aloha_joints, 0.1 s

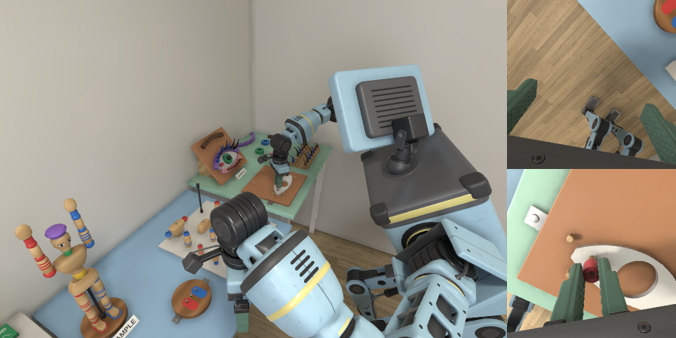R joints -23 139 49 101 109 -67 15, 542 -261 800, 1 0 -100, 54 -84 1, 16. L joints 150 64 -86 91 -79 115 -130, 501 427 998, 1 0 -100, 34 -94 0, 110. Torso joints 261. Base. Camera 393 722 1492, 22 -82 -53, -97 -26 -1
[2.618, 1.119, -1.501, 1.588, -1.374, 2.001, -2.277, 1.00, -0.406, 2.420, 0.852, 1.771, 1.909, -1.175, 0.263, 0.14, 0.261, 0.000, 0.000, 0.000]

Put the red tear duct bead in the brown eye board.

[2.618, 1.119, -1.501, 1.588, -1.374, 2.001, -2.277, 1.00, -0.411, 2.418, 0.847, 1.772, 1.903, -1.167, 0.263, 0.00, 0.261, 0.000, 0.000, 0.000]
